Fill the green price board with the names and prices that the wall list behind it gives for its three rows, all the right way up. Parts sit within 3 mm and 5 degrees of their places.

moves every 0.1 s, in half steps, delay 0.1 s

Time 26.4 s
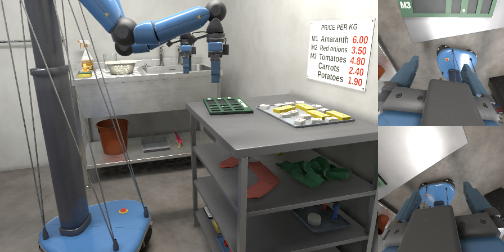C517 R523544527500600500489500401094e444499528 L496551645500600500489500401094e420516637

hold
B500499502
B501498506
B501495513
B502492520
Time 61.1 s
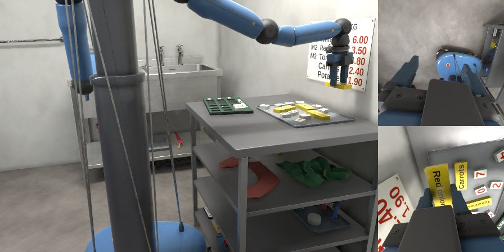C517 R657562579506600502406507466041e574506566 L373586652500600500600500495094e385551577

R403534567500432500500
R399534568500428502500
R399532568500426502500
R399532570500428502500
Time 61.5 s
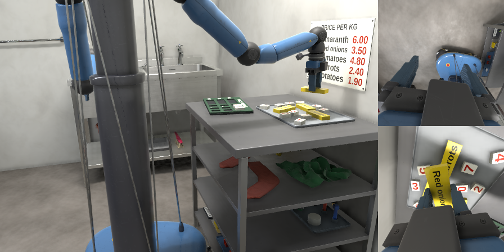C517 R636569593505600505434507425041e557526570 L373586652500600500600500495094e385551577

R399530570500428502500
R399528570500428500500
R399524570500428500500
R397522571500428502500
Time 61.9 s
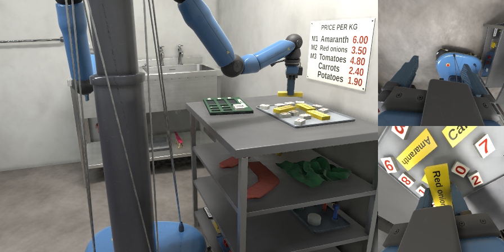C517 R614576608502600507483507402041e542537574 L373586652500600500600500495094e385551577

R399520570500428502500
R401518570500428502500
R401518570500430502500
R401516568500430500500
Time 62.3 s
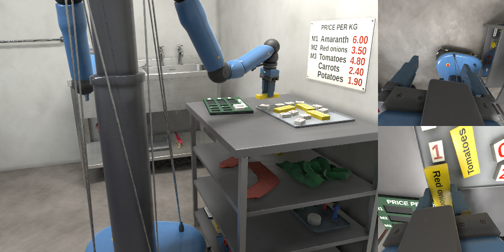C517 R591581624498600506538507408041e529543577 L373586652500600500600500495094e385551577

R401512568500430500500
R401510570500430502500
R401508570500428502500
R401508570500428500500
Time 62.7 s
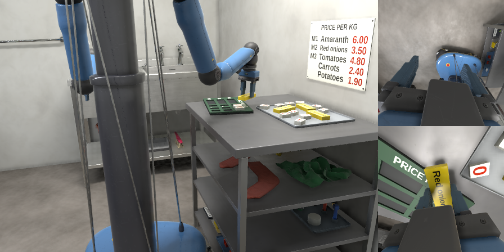C517 R569584639495600504581507441041e520545580 L373586652500600500600500495094e385551577

R403508567500430500500
R413506561502440502500
R429506549502450502500
R454506531500466502500
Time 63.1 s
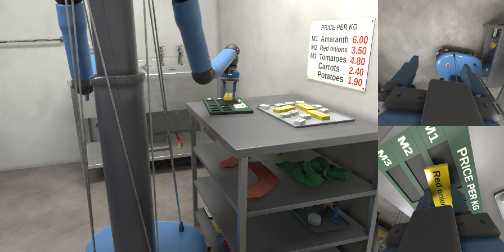C517 R550586652494600500599506485041e513545585 L373586652500600500600500495094e385551577

R477504516500484502500
R493502506500494500500
hold
hold
